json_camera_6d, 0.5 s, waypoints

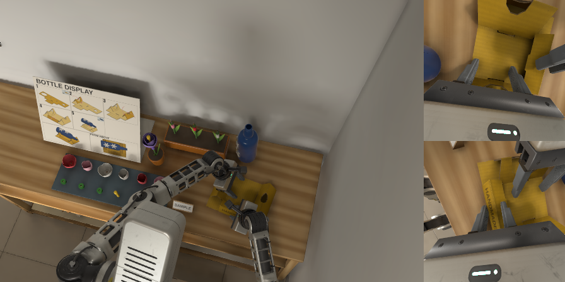R 85 264 1665, -28 0 96, 39 -92 11, 29. L 98 176 1722, 46 51 73, -39 85 -35, 66. Camera 1673, -4 -39 -92
{"right": {"position": [0.085, 0.264, 1.665], "rotation": [-0.879, -0.401, -0.259, 0.385, -0.916, 0.111], "gripper": 0.029}, "left": {"position": [0.098, 0.176, 1.722], "rotation": [0.799, 0.128, -0.588, -0.391, 0.853, -0.345], "gripper": 0.066}}

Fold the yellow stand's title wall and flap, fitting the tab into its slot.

{"right": {"position": [0.091, 0.260, 1.686], "rotation": [-0.839, -0.498, -0.220, 0.401, -0.838, 0.369], "gripper": 0.023}, "left": {"position": [0.097, 0.182, 1.732], "rotation": [0.804, 0.130, -0.581, -0.391, 0.851, -0.351], "gripper": 0.067}}
